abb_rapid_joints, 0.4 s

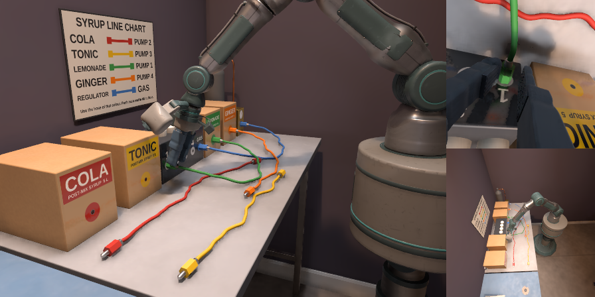R joints -40 44 93 5 23 14, 542 446 78, 23 24 -94, -39 91 14, 28. Torso joints 236. Base. Camera -217 977 382, 69 -67 -28, -70 -72 0
MoveAbsJ [-40.4,44.4,93.2,5.0,23.1,14.0], vmax, fine, tool0;
g_MoveTo 27.7;
Set_torso [236.4];
Set_base [0.0,0.0,0.0];

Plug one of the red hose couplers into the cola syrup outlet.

MoveAbsJ [-46.6,43.2,94.1,12.5,24.5,-4.6], vmax, fine, tool0;
g_MoveTo 30.7;
Set_base [0.0,-0.1,0.0];
